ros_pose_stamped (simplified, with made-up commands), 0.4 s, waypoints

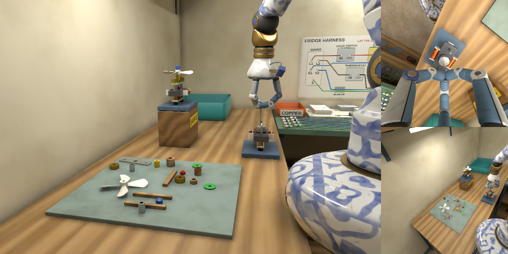R 333 -303 142, 0 -1 -100, 99 16 0, 0, tips 0 -6 132, 8 4 132, -7 4 132. Base. Camera 211 558 290, 37 -90 -24, -92 -38 -1
pose: {position: {x: 0.3329, y: -0.3032, z: 0.1424}, orientation: {x: 0.647, y: 0.763, z: -0.001, w: 0.004}}
gripper: {position: 0.0000}
thumb: {thumb_x: 0.0000, thumb_y: -0.0064, thumb_z: 0.1320}
index: {index_x: 0.0076, index_y: 0.0045, index_z: 0.1323}
middle: {middle_x: -0.0072, middle_y: 0.0040, middle_z: 0.1317}
base: {forward: 0.0000, left: 0.0000, turn_left: 0.000}

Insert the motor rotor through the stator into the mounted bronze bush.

pose: {position: {x: 0.3329, y: -0.3036, z: 0.1394}, orientation: {x: 0.647, y: 0.762, z: -0.001, w: 0.005}}
gripper: {position: 0.0008}
thumb: {thumb_x: 0.0000, thumb_y: 0.0053, thumb_z: 0.1230}
index: {index_x: -0.0092, index_y: -0.0054, index_z: 0.1170}
middle: {middle_x: 0.0088, middle_y: -0.0030, middle_z: 0.1187}
base: {forward: 0.0000, left: 0.0001, turn_left: 0.000}
